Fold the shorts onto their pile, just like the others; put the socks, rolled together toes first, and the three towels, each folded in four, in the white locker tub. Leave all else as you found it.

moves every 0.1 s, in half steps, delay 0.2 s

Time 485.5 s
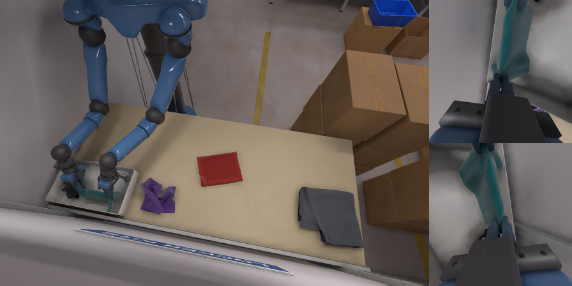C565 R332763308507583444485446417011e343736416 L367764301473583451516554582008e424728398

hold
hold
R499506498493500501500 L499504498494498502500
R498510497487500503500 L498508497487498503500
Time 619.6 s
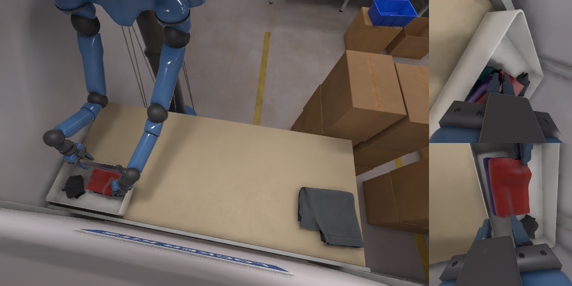C565 R337755341514598484481486403045e343728423 L366780308437574478430433475010e432711391

L500500500498500501497
hold
L501500502500500500500
hold
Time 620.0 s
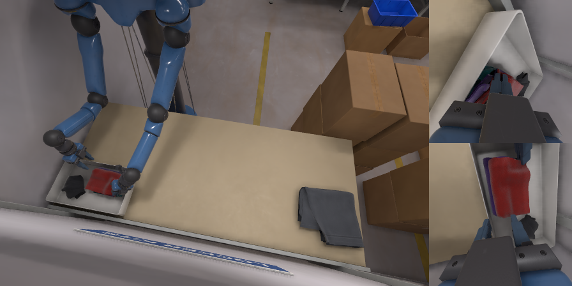C565 R337755341514598484481486403045e343728423 L366780308437574478430433475004e432711391

hold
L500498500500500500505
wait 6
L499490496502502496500
L499480493502504493500
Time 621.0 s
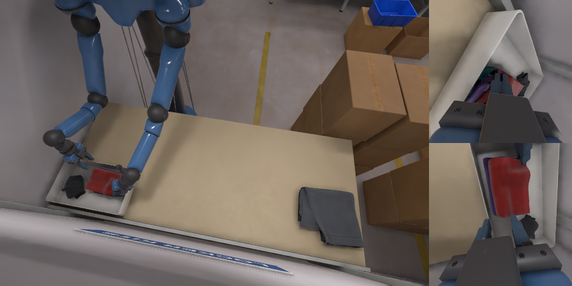C565 R337755341514598484481486403045e343728423 L366780308437574478430433475005e432712391

L498476491503504490500
L497478492503504490500
L499486496
hold
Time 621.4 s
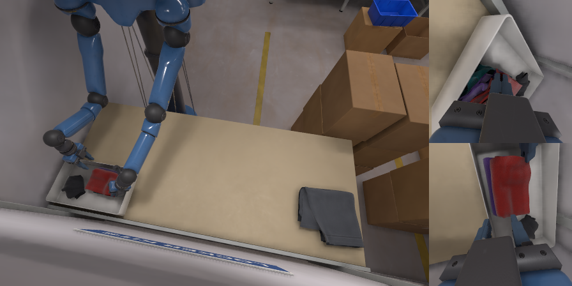C565 R337755341514598484481486403045e343728423 L366776306440578481426437476005e431707388

hold
hold
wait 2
L494502499500500500510
L490504500500500500516
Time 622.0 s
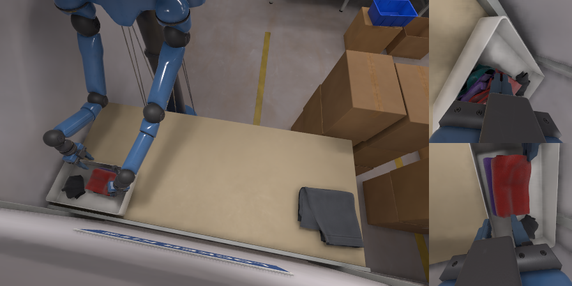C565 R337755341514598484481486403045e343728423 L366775306441579482425439476005e430705387

hold
L497500500
hold
L501498502500500500504
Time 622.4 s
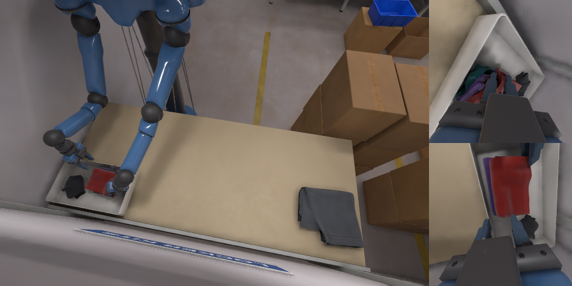C565 R337755341514598484481486403045e343728423 L364776306441579482425439476021e429702386

hold
L504496502
L507484499
L510478500500500500505
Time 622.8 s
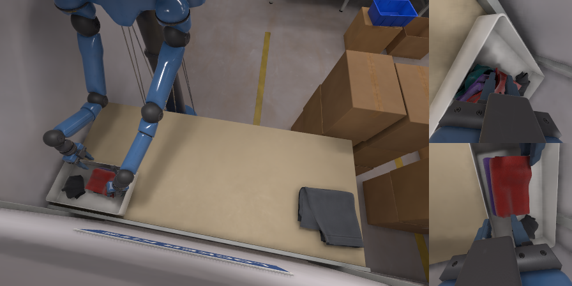C565 R337755341514598484481487403045e343728423 L364776306441579482425439476025e429702386

L512478503
L515482509500498500505
L517492515502490499500
L518498519500480497505
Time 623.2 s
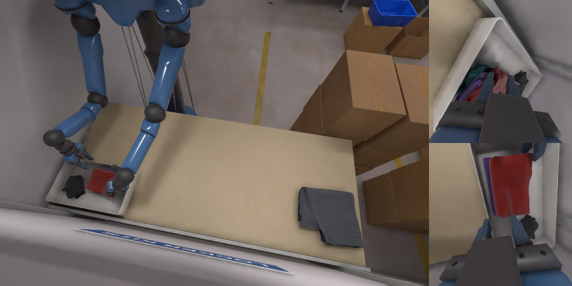C565 R337755341514598484481487403045e343728423 L366772306441579482425439476030e431708389

L518500524500474497500
L518502526502472496503
L514502522502472496500
L511502517503472498500
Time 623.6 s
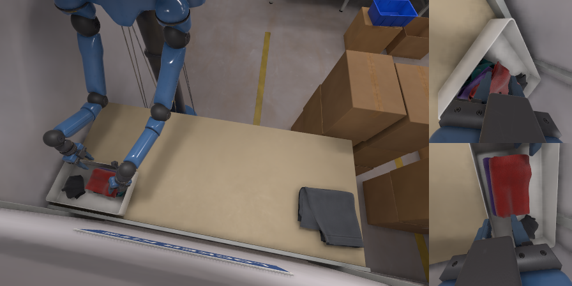C565 R337755341514598484481487403045e343728423 L370771310446580475427440466040e434720398

L510502515502470499500
L508504514502470499504
L507504512503472498500
L503502510503474498500
